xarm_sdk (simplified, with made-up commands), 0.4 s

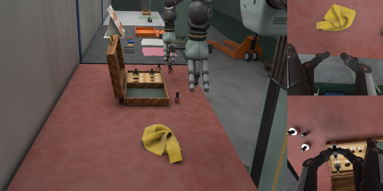R 460 -298 145, 1 5 -100, 0 100 5, 8, tips 0 -14 144, 23 85 142, 0 11 146, -23 89 140. L 449 418 259, 0 0 -100, 0 -100 0, 28, tips 0 24 145, 23 -101 131, 0 -22 147, -23 -101 131. Base. Camera 654 1370 611, -3 -92 -40, -100 2 2
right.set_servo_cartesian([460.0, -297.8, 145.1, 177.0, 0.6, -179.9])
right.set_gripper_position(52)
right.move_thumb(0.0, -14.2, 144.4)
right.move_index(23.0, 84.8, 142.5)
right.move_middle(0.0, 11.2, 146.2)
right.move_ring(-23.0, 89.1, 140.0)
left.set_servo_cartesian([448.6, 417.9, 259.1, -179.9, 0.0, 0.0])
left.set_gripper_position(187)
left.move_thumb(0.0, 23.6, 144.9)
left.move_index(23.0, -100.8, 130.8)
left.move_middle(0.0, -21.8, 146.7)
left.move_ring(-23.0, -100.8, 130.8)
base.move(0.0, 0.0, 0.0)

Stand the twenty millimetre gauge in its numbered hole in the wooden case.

right.set_servo_cartesian([536.1, -217.1, 146.1, 177.1, 0.4, -179.9])
right.set_gripper_position(0)
right.move_thumb(0.0, -0.5, 138.3)
right.move_index(23.0, 82.7, 143.0)
right.move_middle(0.0, -10.6, 135.2)
right.move_ring(-23.0, 89.4, 140.1)
left.set_servo_cartesian([450.3, 419.4, 257.6, -179.9, 0.1, 0.0])
left.set_gripper_position(189)
left.move_thumb(0.0, 23.2, 144.9)
left.move_index(23.0, -102.5, 129.1)
left.move_middle(0.0, -22.2, 146.8)
left.move_ring(-23.0, -102.5, 129.1)
base.move(0.0, -0.2, 0.0)
